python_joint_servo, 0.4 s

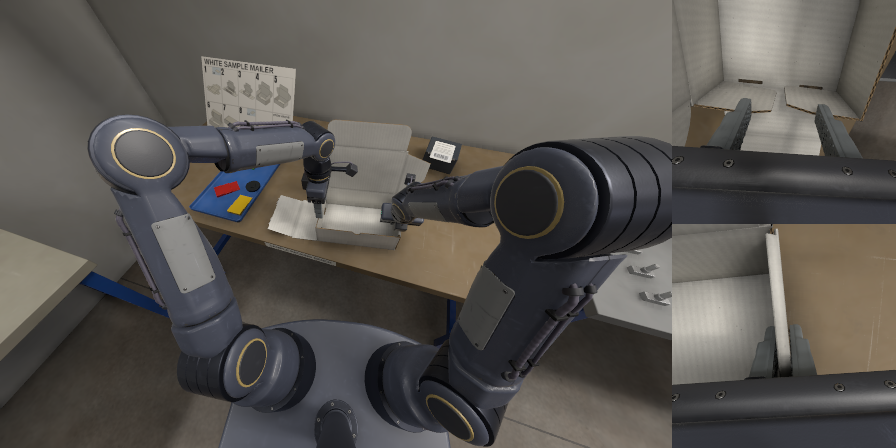R joints -45 32 -36 116 -31 20 43, 481 -141 36, 42 -6 -90, -6 -100 4, 11. L joints -2 36 26 91 -36 69 -51, 480 97 88, 0 0 -100, -100 3 0, 63. Torso joints 390. Base. Head 6 54. Camera 42 7 614, 58 6 -81, 10 -99 0
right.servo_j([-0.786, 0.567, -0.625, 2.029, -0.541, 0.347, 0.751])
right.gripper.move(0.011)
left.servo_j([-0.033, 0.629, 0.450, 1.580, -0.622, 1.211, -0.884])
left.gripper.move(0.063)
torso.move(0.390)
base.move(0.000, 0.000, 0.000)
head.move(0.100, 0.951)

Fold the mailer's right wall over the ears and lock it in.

right.servo_j([-0.879, 0.703, -0.719, 2.017, -0.569, 0.338, 0.866])
right.gripper.move(0.009)
left.servo_j([-0.027, 0.640, 0.444, 1.589, -0.624, 1.201, -0.883])
left.gripper.move(0.065)
torso.move(0.388)
